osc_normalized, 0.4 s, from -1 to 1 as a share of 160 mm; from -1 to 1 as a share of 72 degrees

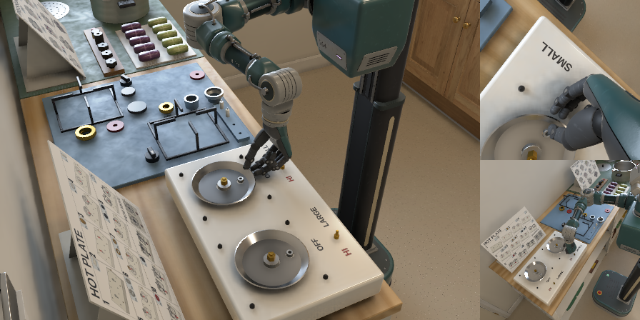R 417 178 962, 69 -1 -73, -73 0 -69, 14, tips 15 33 125, 24 61 126, 6 62 126, -10 40 64, -22 40 58. Base. Camera 833 1005 1767, -32 -69 -65, -90 43 -2

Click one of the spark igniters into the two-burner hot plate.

[-0.095, -0.156, 0.160, -0.001, 0.051, -0.045, 0.67, 0.000, -0.009, -0.001, 0.003, 0.015, -0.003, -0.006, -0.001, -0.006, 0.000, 0.000, 0.006, 0.000, 0.000, 0.000, 0.000, 0.000, 0.000]
